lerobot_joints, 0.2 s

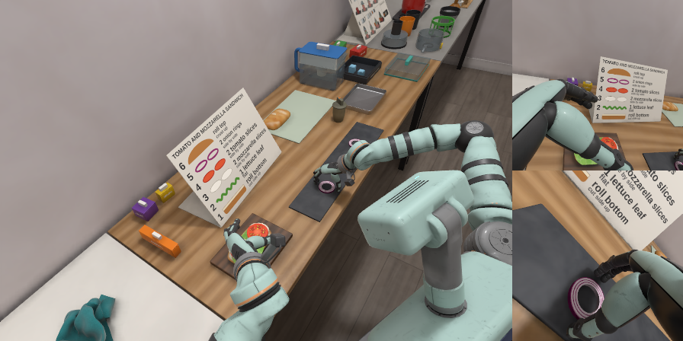R joints 122 75 -104 106 88 -48 60, 642 -194 25, 2 0 -100, 94 35 2, 68, tips 13 -1 104, 20 79 105, 5 80 105. L joints 26 101 50 137 115 -82 145, 449 207 309, 40 -77 -49, -87 -49 6, 81, tips 13 10 103, 18 -89 104, 3 -89 105. Torso joints 75. Base. Camera 73 400 887, 63 -35 -69, -56 -82 -9
{"right_j1.pos": 121.9, "right_j2.pos": 75.3, "right_j3.pos": -103.6, "right_j4.pos": 105.7, "right_j5.pos": 87.8, "right_j6.pos": -48.0, "right_j7.pos": 60.0, "right_grip.pos": 85, "right_thumb_x.pos": 12.6, "right_thumb_y.pos": -1.0, "right_thumb_z.pos": 104.3, "right_index_x.pos": 19.8, "right_index_y.pos": 79.3, "right_index_z.pos": 105.1, "right_middle_x.pos": 5.3, "right_middle_y.pos": 80.2, "right_middle_z.pos": 105.2, "left_j1.pos": 26.1, "left_j2.pos": 101.0, "left_j3.pos": 50.4, "left_j4.pos": 136.5, "left_j5.pos": 115.5, "left_j6.pos": -81.6, "left_j7.pos": 144.7, "left_grip.pos": 100, "left_thumb_x.pos": 12.7, "left_thumb_y.pos": 10.3, "left_thumb_z.pos": 103.3, "left_index_x.pos": 17.8, "left_index_y.pos": -89.0, "left_index_z.pos": 104.3, "left_middle_x.pos": 3.4, "left_middle_y.pos": -89.5, "left_middle_z.pos": 105.3, "t1.pos": 75.4, "forward.pos": 0.0, "left.pos": 0.0, "turn_left.pos": 0.0}

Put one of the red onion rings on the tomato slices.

{"right_j1.pos": 120.9, "right_j2.pos": 75.0, "right_j3.pos": -103.7, "right_j4.pos": 105.7, "right_j5.pos": 86.4, "right_j6.pos": -47.3, "right_j7.pos": 60.6, "right_grip.pos": 84, "right_thumb_x.pos": 12.8, "right_thumb_y.pos": -1.0, "right_thumb_z.pos": 104.8, "right_index_x.pos": 19.7, "right_index_y.pos": 79.5, "right_index_z.pos": 105.7, "right_middle_x.pos": 5.3, "right_middle_y.pos": 79.7, "right_middle_z.pos": 104.4, "left_j1.pos": 26.1, "left_j2.pos": 101.0, "left_j3.pos": 50.4, "left_j4.pos": 136.5, "left_j5.pos": 115.5, "left_j6.pos": -81.6, "left_j7.pos": 144.7, "left_grip.pos": 100, "left_thumb_x.pos": 12.7, "left_thumb_y.pos": 10.3, "left_thumb_z.pos": 103.3, "left_index_x.pos": 17.8, "left_index_y.pos": -89.0, "left_index_z.pos": 104.3, "left_middle_x.pos": 3.4, "left_middle_y.pos": -89.5, "left_middle_z.pos": 105.3, "t1.pos": 75.4, "forward.pos": 0.0, "left.pos": -0.2, "turn_left.pos": 0.0}
